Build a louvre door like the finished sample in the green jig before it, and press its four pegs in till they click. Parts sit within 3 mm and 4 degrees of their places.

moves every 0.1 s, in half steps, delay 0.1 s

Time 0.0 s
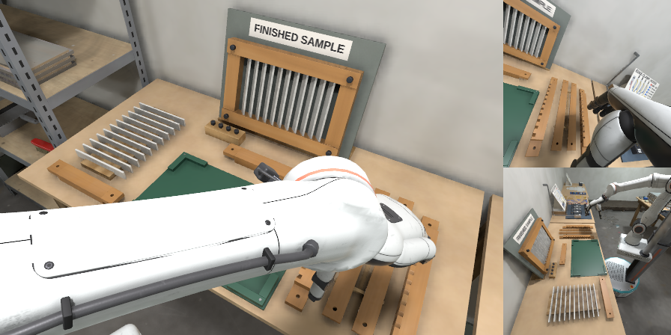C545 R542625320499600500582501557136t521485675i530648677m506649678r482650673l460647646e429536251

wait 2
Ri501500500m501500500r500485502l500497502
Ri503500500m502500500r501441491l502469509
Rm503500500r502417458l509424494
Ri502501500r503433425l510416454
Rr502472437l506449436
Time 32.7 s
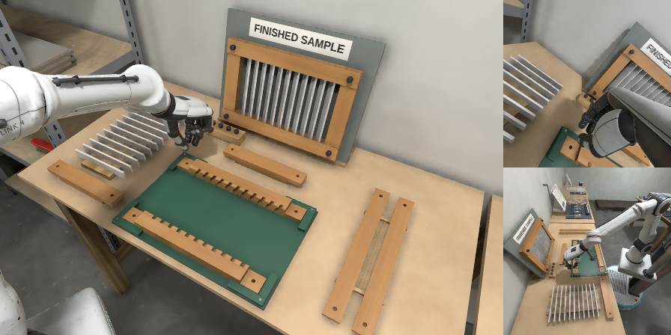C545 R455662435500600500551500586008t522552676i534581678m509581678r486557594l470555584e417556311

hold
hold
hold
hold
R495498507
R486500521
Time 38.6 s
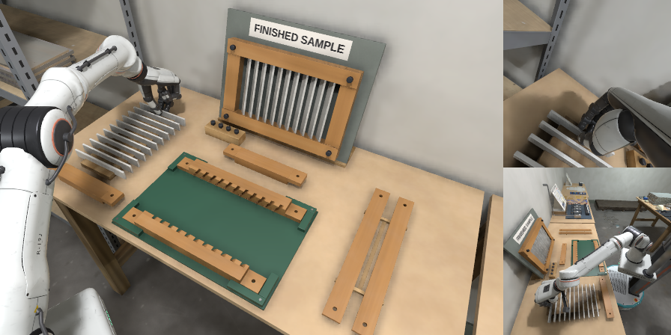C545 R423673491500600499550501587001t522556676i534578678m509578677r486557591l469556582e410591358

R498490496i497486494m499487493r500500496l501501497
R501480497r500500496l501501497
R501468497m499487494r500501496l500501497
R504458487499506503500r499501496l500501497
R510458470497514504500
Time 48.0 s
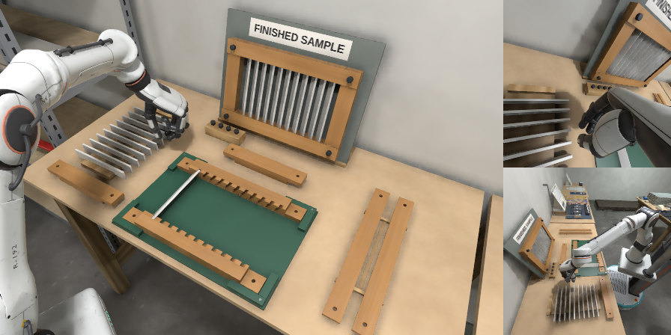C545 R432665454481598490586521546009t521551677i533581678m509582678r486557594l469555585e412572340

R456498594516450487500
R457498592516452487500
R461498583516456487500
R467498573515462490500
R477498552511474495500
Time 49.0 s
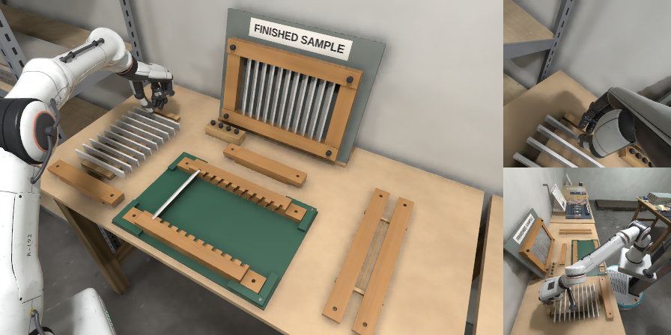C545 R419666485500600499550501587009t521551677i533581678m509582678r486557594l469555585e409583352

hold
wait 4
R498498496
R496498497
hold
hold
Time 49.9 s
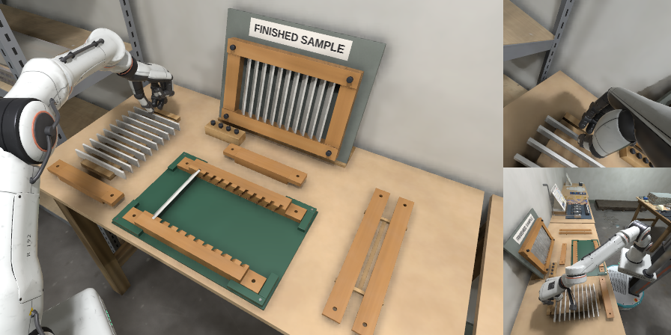C545 R419666485500600499550501587009t521551677i533581678m509582678r486557594l469555585e409583352

hold
R501504497
R499510498
R499518498
R499522498
R498524496
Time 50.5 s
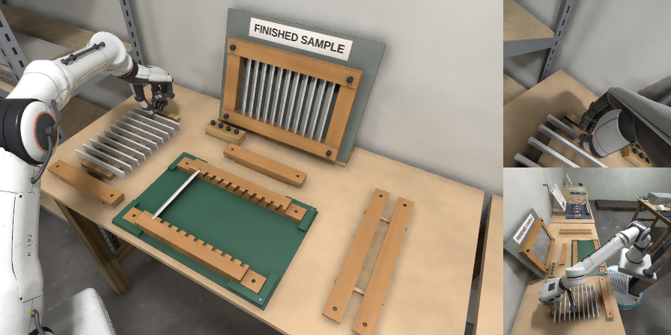C545 R419670485500600499550501587009t521551677i533581678m509582678r486557594l469555585e408584353

R499518498
R499512498
R501506497
hold
hold
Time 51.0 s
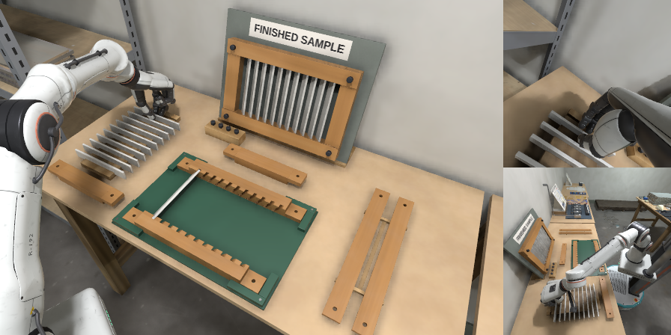C545 R419674485500600499550501587009t521551677i533581678m509582678r486557594l469555585e408584353

hold
hold
Rt500505500i500495500m500495500
hold
Rt500505500i500495500m500495500
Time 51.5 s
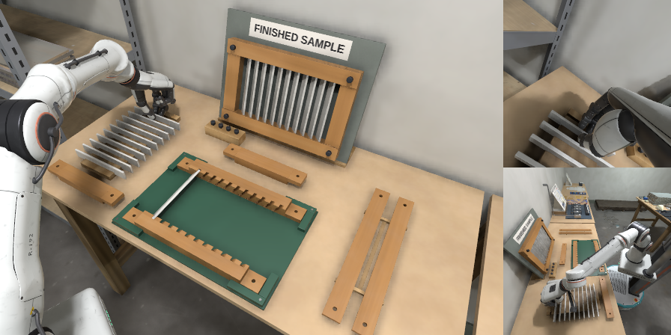C545 R419673485500600499550501587003t521553677i534578678m509578678r486557594l469555585e408584353

Rt501507498i499497499m500498499l501500499
Rt502518494i498492497m499493496r500501496l501501497
Rt503528488i497488494m499488493r500500496l501501496
Rt503529488i497486494m499487493r500500496l501501496
R499492498t503529488i497485494m499485493r500500496l501501496
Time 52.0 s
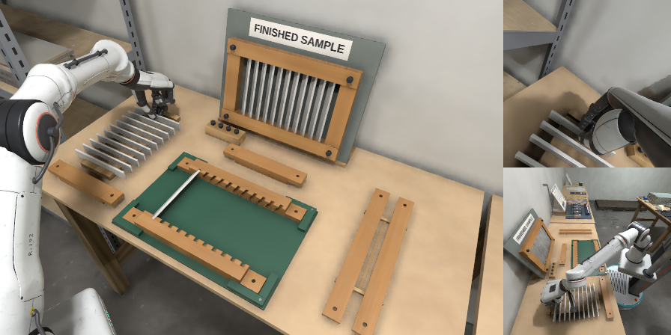C545 R419674485499600499550501587000t521556676i533577678m509577678r486557590l470556581e408584353

R499482498r500500496
R500468496r499501496l500501497
R504460487499504503500m498486493r499501496l500501497
R511458474497510504500
R522464455494520505500r500501496l500501497
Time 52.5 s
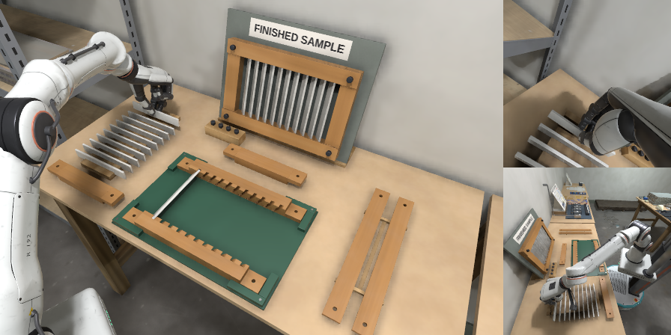C545 R420666483498600499553502585000t521556676i533577678m509577678r486558584l470558576e409581350

R532476434491530509500
R543486417488540513500r500502497l500501497
R550494405488546515500
R550498400485548514500
R549500399483546515500r499502499
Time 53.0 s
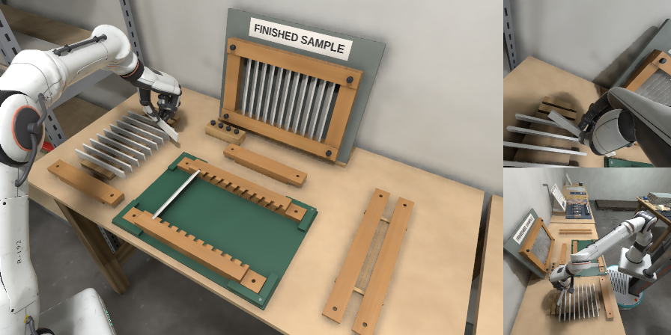C545 R430663461484599493579516559000t521556676i533577678m508577678r486560580l469559572e412571340

R551500398483548515500
R551498398486548516500
R552500395487548518500
R552500395488546517500
R553502392493546517500
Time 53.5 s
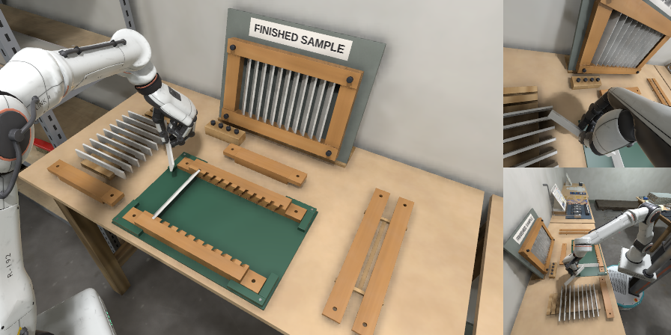C545 R443663434465594495592535518000t521556676i533577678m508577678r485561579l469559572e417563327

R551500393497548520500
R552500390497548521500
R550500391497548520500
R548502395498546519500
R546504396498544519500
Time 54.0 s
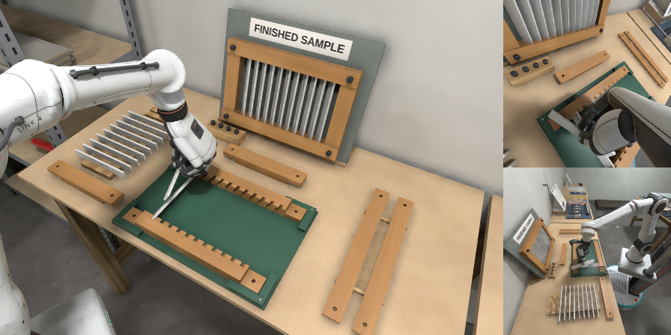C545 R455662407450586515583552478000t521556676i533577678m508577678r485561579l469559572e420556309

R540508408497538517500
R530512431497530513500
R518514457497518508500
R509512478497508504500
R504508491
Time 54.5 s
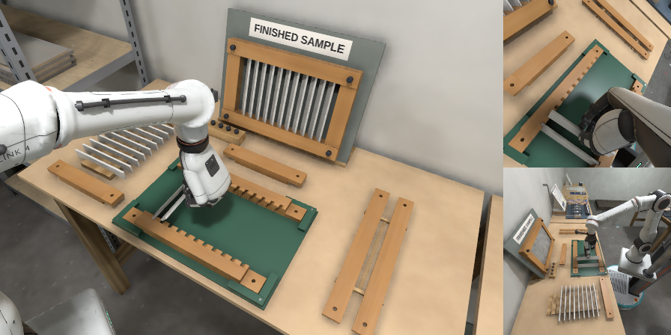C545 R462665392446580528569560460000t521556676i533577678m508577678r485561579l469559572e420554302

hold
R499500498499500498500
R499498498
hold
hold
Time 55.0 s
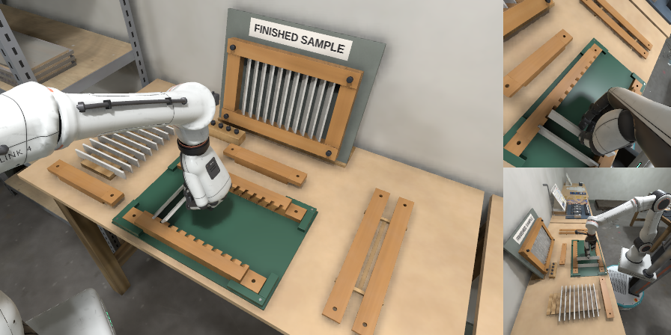C545 R463666392447580527569559459000t521556676i533577678m508577678r485561579l469559572e420554302

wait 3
R500500500
R498502501499500498500
R496504502
R496506502497500499500
R497506504
R497506504
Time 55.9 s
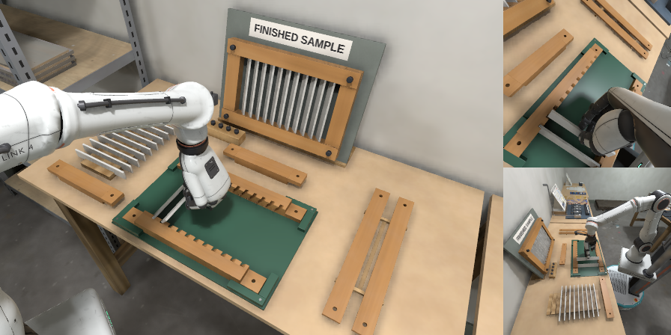C545 R462667393448581526570558458000t521556676i533577678m508577678r485561579l469559572e421555304

R499504503
R499504503
R496504502
R496504500502500499500
R495506498504500498500
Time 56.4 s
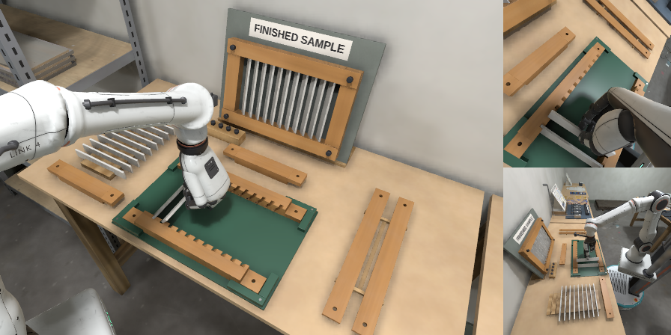C545 R461669394448581526570558458000t521556676i533577678m508577678r485561579l469559572e421555305

R493506499504502498500
R491508500504504498500
R489510501
R489512501502502499500
R489512501
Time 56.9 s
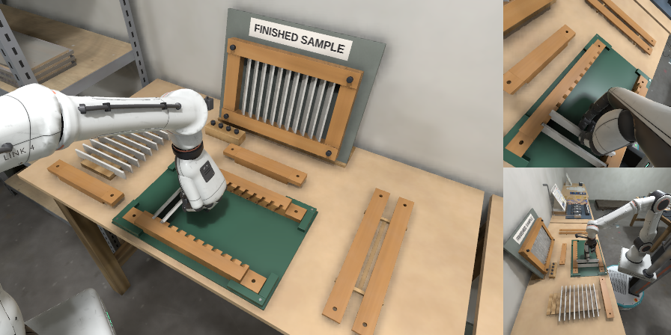C545 R459672395449581529570558458000t521556676i533577678m508577678r485561579l469559572e420555304

R492510502
R492508502
R496504500
hold
hold
